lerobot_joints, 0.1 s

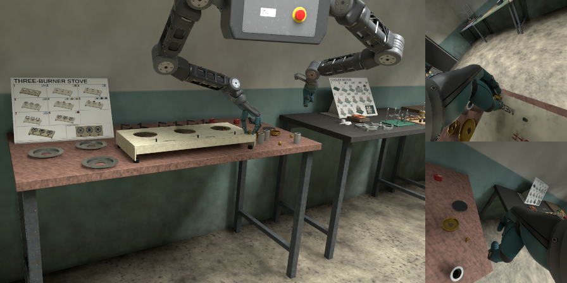R joints 7 64 -37 108 20 -56 71, 478 -397 176, -1 1 -100, 93 -38 -1, 16, tips 17 25 106, 17 69 107, 6 43 75, -10 41 66. L joints 39 22 -86 89 72 -49 -54, 312 -60 89, 0 1 -100, 36 93 1, 17, tips 15 -31 125, 24 -63 126, 6 -63 125, -10 -40 66. Torso joints 587. Base. Camera -1250 438 490, 94 -20 -27, -19 -98 6
{"right_j1.pos": 7.1, "right_j2.pos": 64.1, "right_j3.pos": -36.5, "right_j4.pos": 107.7, "right_j5.pos": 19.6, "right_j6.pos": -56.4, "right_j7.pos": 70.9, "right_grip.pos": 16, "right_thumb_x.pos": 16.9, "right_thumb_y.pos": 25.2, "right_thumb_z.pos": 106.3, "right_index_x.pos": 17.4, "right_index_y.pos": 68.6, "right_index_z.pos": 107.3, "right_middle_x.pos": 6.4, "right_middle_y.pos": 43.2, "right_middle_z.pos": 74.5, "right_ring_x.pos": -9.8, "right_ring_y.pos": 40.5, "right_ring_z.pos": 65.8, "left_j1.pos": 38.8, "left_j2.pos": 21.9, "left_j3.pos": -85.7, "left_j4.pos": 88.5, "left_j5.pos": 72.3, "left_j6.pos": -49.1, "left_j7.pos": -54.3, "left_grip.pos": 18, "left_thumb_x.pos": 15.2, "left_thumb_y.pos": -30.5, "left_thumb_z.pos": 124.8, "left_index_x.pos": 23.8, "left_index_y.pos": -62.8, "left_index_z.pos": 126.0, "left_middle_x.pos": 6.2, "left_middle_y.pos": -63.0, "left_middle_z.pos": 125.5, "left_ring_x.pos": -9.8, "left_ring_y.pos": -40.2, "left_ring_z.pos": 66.2, "t1.pos": 587.4, "forward.pos": 0.0, "left.pos": 0.0, "turn_left.pos": 0.0}

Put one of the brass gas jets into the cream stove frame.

{"right_j1.pos": 7.1, "right_j2.pos": 64.1, "right_j3.pos": -36.5, "right_j4.pos": 107.8, "right_j5.pos": 19.6, "right_j6.pos": -56.4, "right_j7.pos": 70.9, "right_grip.pos": 16, "right_thumb_x.pos": 16.6, "right_thumb_y.pos": 25.6, "right_thumb_z.pos": 106.5, "right_index_x.pos": 17.4, "right_index_y.pos": 68.8, "right_index_z.pos": 107.4, "right_middle_x.pos": 6.4, "right_middle_y.pos": 43.3, "right_middle_z.pos": 74.4, "right_ring_x.pos": -9.8, "right_ring_y.pos": 40.5, "right_ring_z.pos": 66.4, "left_j1.pos": 38.8, "left_j2.pos": 21.9, "left_j3.pos": -85.7, "left_j4.pos": 88.4, "left_j5.pos": 72.4, "left_j6.pos": -49.0, "left_j7.pos": -54.4, "left_grip.pos": 9, "left_thumb_x.pos": 15.2, "left_thumb_y.pos": -36.5, "left_thumb_z.pos": 124.8, "left_index_x.pos": 23.7, "left_index_y.pos": -61.8, "left_index_z.pos": 126.0, "left_middle_x.pos": 6.2, "left_middle_y.pos": -58.2, "left_middle_z.pos": 125.5, "left_ring_x.pos": -9.9, "left_ring_y.pos": -40.2, "left_ring_z.pos": 66.3, "t1.pos": 587.3, "forward.pos": 0.0, "left.pos": 0.0, "turn_left.pos": 0.0}
